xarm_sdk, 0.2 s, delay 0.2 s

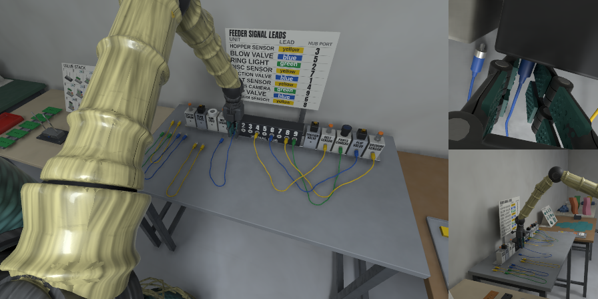R 841 -125 63, 0 1 -100, 2 -100 -1, 19. Base. Camera 114 -407 722, 64 30 -70, 37 -93 -7
arm.set_servo_cartesian([841.5, -124.6, 63.2, -179.7, 0.2, 1.4])
arm.set_gripper_position(148)
base.move(0.0, 0.0, 0.0)

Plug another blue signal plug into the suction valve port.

arm.set_servo_cartesian([834.5, -122.5, 83.3, -179.7, 0.2, 1.1])
arm.set_gripper_position(214)
base.move(-0.1, 0.0, 0.0)
